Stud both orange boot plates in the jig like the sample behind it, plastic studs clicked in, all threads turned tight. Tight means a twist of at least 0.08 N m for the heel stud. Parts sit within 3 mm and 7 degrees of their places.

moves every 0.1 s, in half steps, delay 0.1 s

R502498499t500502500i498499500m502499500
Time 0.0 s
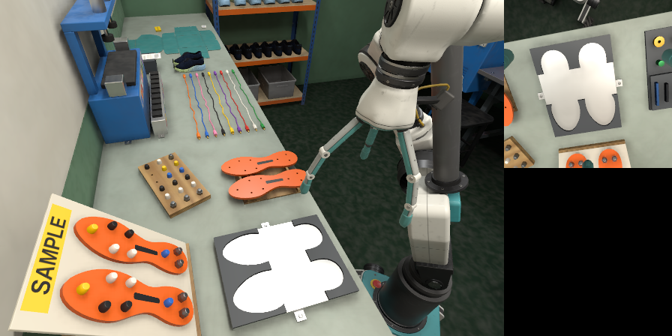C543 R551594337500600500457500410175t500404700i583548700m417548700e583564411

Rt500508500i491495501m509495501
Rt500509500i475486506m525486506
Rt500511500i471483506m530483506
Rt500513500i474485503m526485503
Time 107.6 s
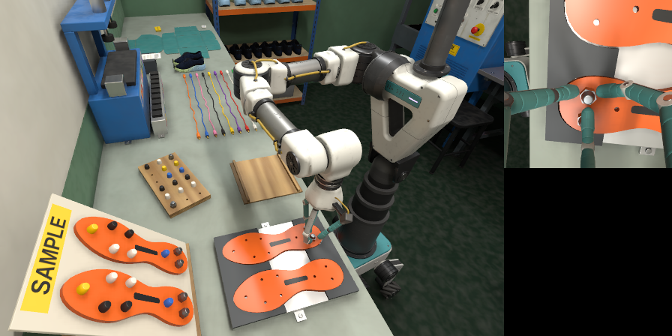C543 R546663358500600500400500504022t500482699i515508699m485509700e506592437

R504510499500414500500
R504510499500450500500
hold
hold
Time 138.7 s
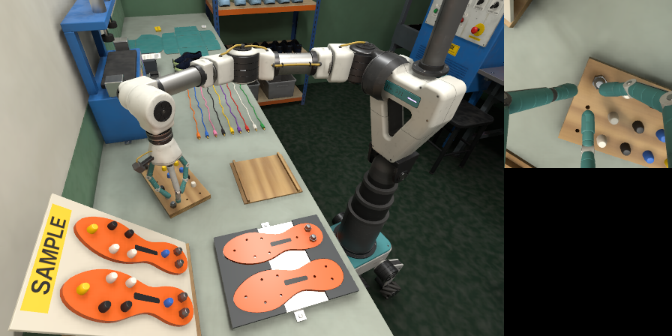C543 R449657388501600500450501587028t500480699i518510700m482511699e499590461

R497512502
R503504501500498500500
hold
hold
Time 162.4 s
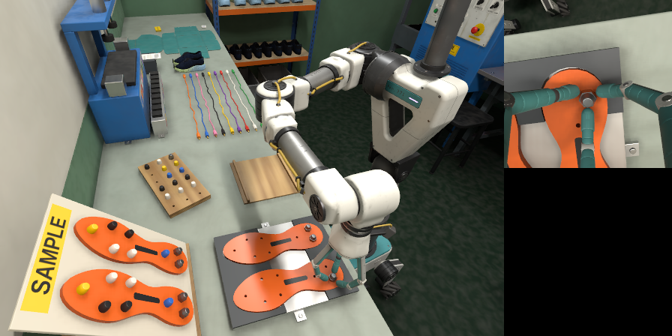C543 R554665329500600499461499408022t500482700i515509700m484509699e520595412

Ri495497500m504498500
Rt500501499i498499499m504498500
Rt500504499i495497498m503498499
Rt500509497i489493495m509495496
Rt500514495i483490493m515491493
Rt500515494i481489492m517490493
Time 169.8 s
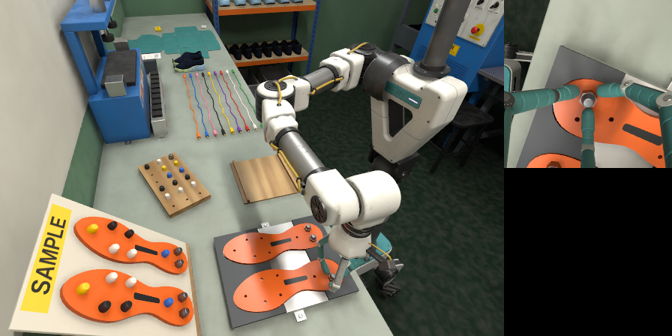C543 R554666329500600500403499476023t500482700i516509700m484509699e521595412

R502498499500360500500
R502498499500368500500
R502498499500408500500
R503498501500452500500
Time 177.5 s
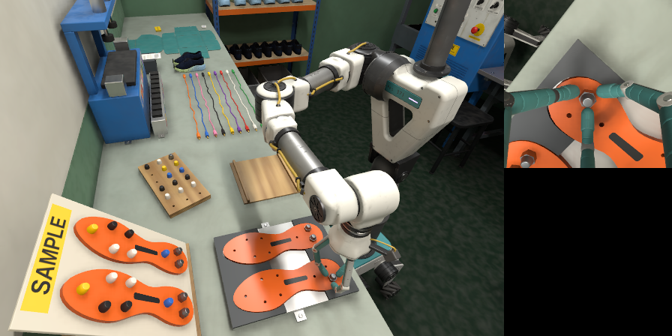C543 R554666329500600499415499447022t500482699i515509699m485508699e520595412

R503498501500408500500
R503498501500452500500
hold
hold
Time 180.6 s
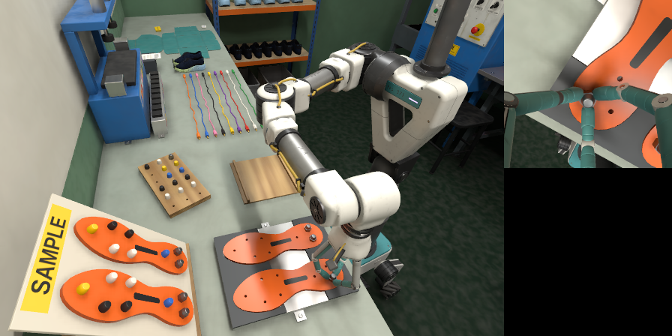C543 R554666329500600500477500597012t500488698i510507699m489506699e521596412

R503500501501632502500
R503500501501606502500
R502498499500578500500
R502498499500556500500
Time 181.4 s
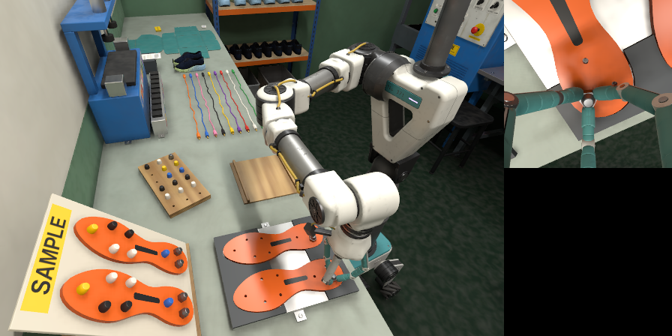C543 R554666329500600501571499570012t500488698i511506699m489507699e521597412

R502498499500546500500
R502498499500546500500
R502498499500546500500
R502498499501548502500t500517494m522485489
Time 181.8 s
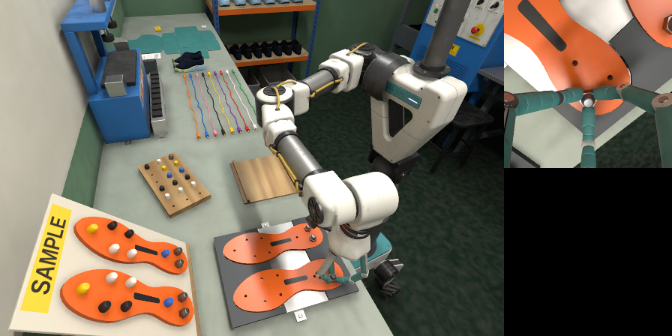C543 R554666329501600500588499548012t500488698i511506699m489507699e521598412

R503498501501548502500
R503498501501546502500
R500498500500546500500i475488489m520483490
R500498500500546500500
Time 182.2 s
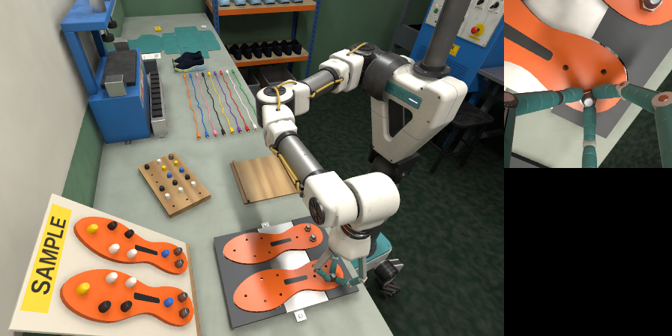C543 R554666329500600501598499522012t500488699i512505699m491508698e521598412

R500498500498546501500
R503498501498546501500
R503498501500546500500i473491489m518481490
R503498501500538500500
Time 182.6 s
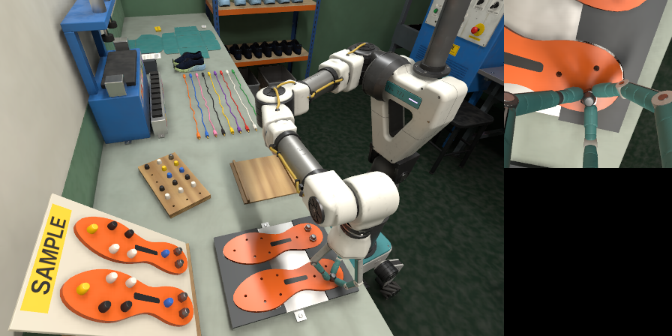C543 R554666329500600500600500495012t500488699i513504699m492509698e521598412

R503500501500528500500i471493489m516479490
R501498502500518500500
R501498502500516500500i471494489m515478490
R500498500500516500500
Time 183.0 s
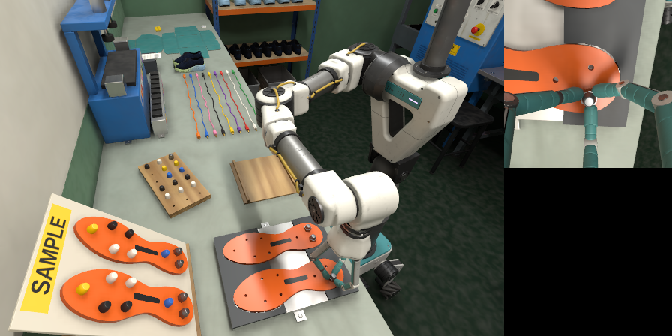C543 R554666329501600500598499478012t500488699i513504699m492509698e521599412

R503498501500498500500i470495488m515477490
R503498501
Ri469496488m514476490
hold
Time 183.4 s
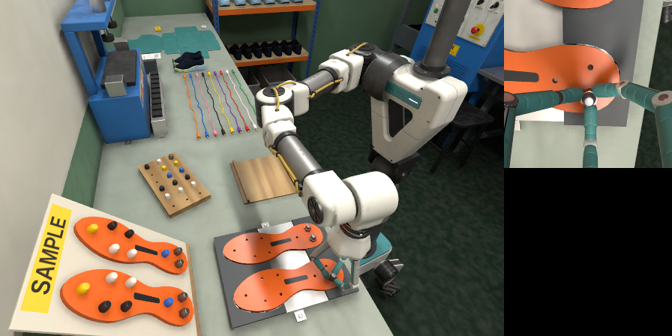C543 R554666329501600500598499478012t500488699i513504699m492508698e521599412

hold
Rt500512496i480494493m511483494
Rt500504499i493499498m503495498
Rt500499500i500501500m499500500
Rt500499500i501501500m499500500
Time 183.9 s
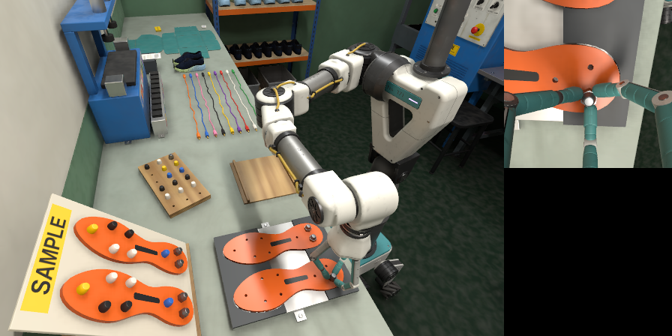C543 R554666329501600500598499479014t500487699i514504699m491509699e521599412

Rt500498500i501501500m498500500
Rt500498500i501501500m498500500
Rt500496500i503503500m495501500
Rt500496500i502504500m495501500
Rm496500500
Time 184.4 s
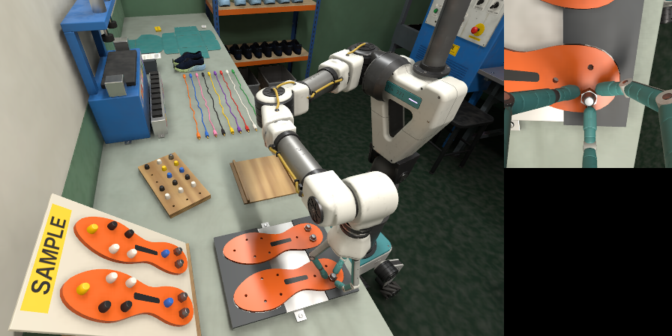C543 R554666329501600500598499478023t500482699i517507700m486510699e521599412

hold
Ri500501500m499500501
hold
Rt500499500m499500500
R503490501
R501480502
R496462505500496500500
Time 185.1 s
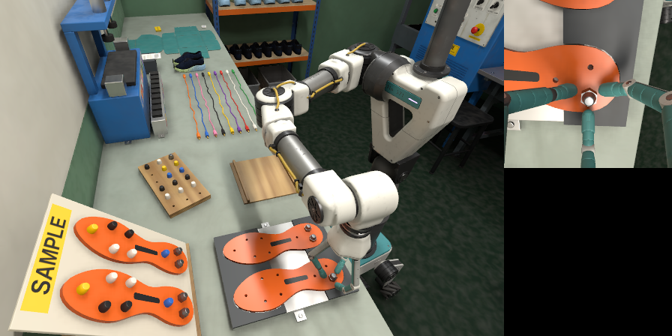C543 R554665329501600500598499478028t500479699i518510700m483510699e521598412

R487452513500488500500
R466450535500470500500
R441458559500454500500
R414472584500444500500
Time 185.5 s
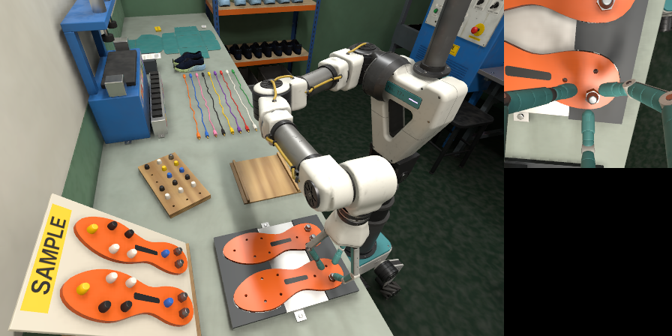C543 R550658333501600500599499489028t500479699i518510700m482510699e519595414

R396484600500440500500
R390492609500438500500
R387496611500438500500
R388498610500438500500
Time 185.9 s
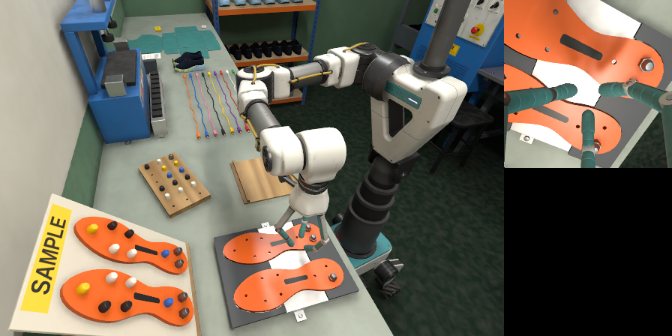C543 R532655350501600500597499524028t500479699i518510700m482510699e508593432

R388498610500438500500
R388498610501436502500
R387498609501436502500
R389498608501436502500
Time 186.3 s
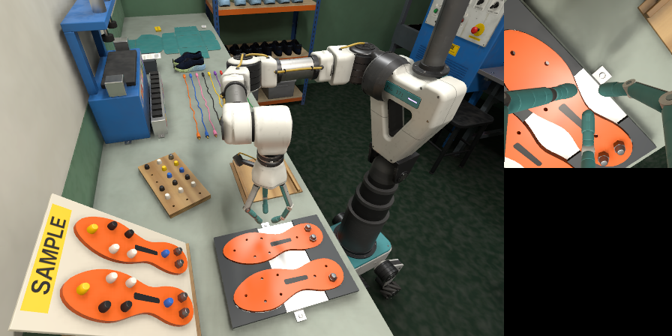C543 R512655369501600500581500558028t500479699i518510700m482510699e500594454

R389498608500438500500
R390498609500438500500
R388498610500438500500
R387498609501436502500
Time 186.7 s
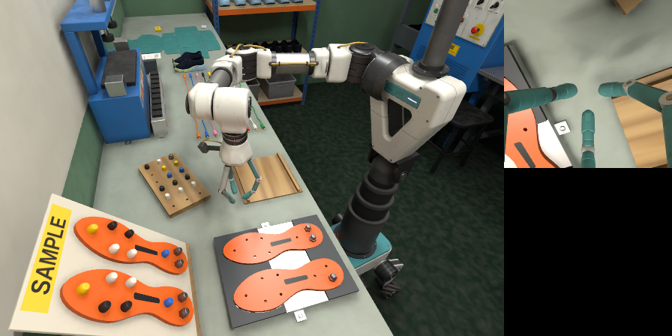C543 R492655388501600499554500584028t500479699i518510700m482510699e498594474

R387498609499436503500
R389498608499436503500
R388496610501438502500
R387498609501438502500
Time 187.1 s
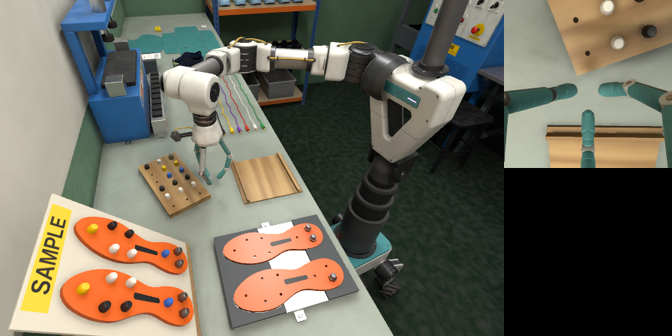C543 R472655407501600499520501598028t500479699i518510700m482510699e500594490

R387496609501438502500
R389498608500436500500
R392496608499436503500
R400500598499436503500
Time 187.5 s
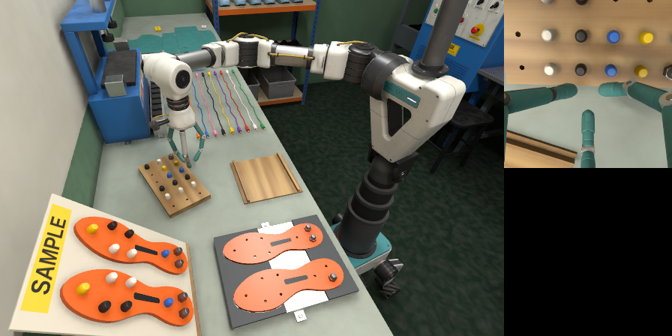C543 R452655426501600500483501598028t500479699i518510700m482510699e502594499

R410502589499438503500
R428506572501444502500
R445512554501454502500
R469516533501472502500
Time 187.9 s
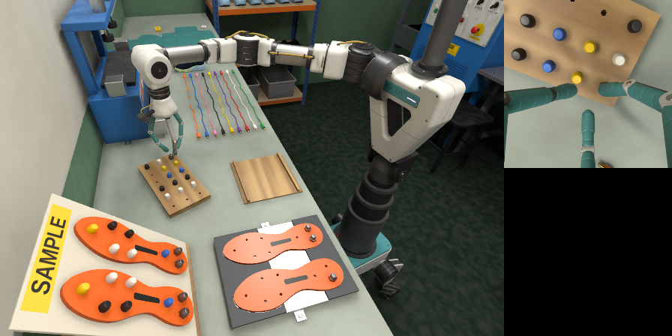C543 R437656441501600499450501586028t500479699i518510700m482510699e503593501

R487518516501486502500
R498514504
hold
R503500498
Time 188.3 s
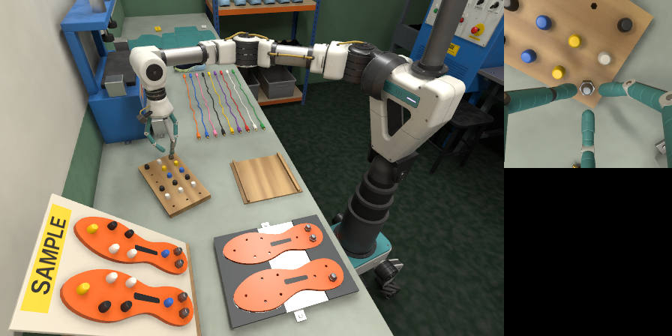C543 R433659445501600500442501581028t500479699i518510700m482510699e503594501

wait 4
R503496498
R505496497
hold
hold
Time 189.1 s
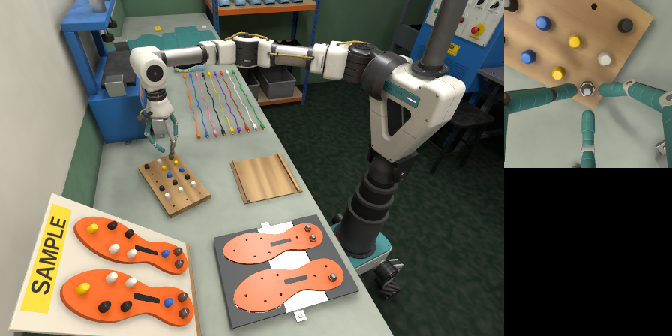C543 R433660444500600500442500581028t500479699i518510700m482510699e503594501

hold
R503498501
R503508501
R504520499
R504530499
